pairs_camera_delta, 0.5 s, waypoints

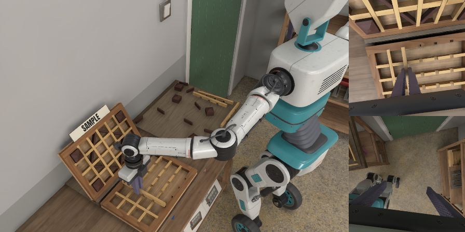R 634 -433 1568, 0 73 68, 78 -43 46, 128. L -142 286 1189, 0 73 68, 53 -58 62, 9. Base. Camera 1070, 0 -73 -68

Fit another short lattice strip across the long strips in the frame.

L: position x=+0 y=+6 z=+5 grip=-9 | base forward=+0 left=+0 turn_left=+0.0
